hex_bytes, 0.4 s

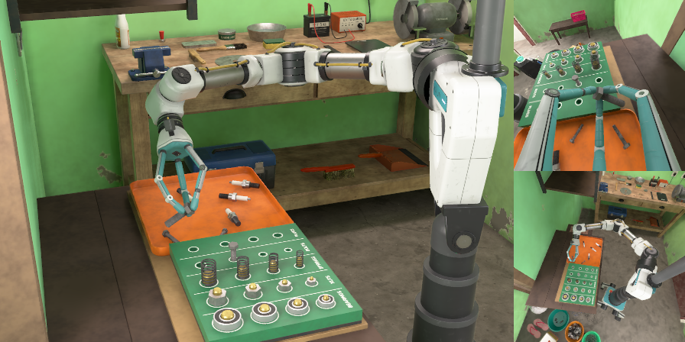R -153 697 1335, 23 58 -78, -84 53 15, 14, tips 0 -13 198, 11 7 199, -12 7 199. Base. Camera 825, 0 41 91, 100 1 0

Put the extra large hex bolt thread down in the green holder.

8CA7339689778F7B3FFF28007F680E7F27F77FF80880E7FE800800800
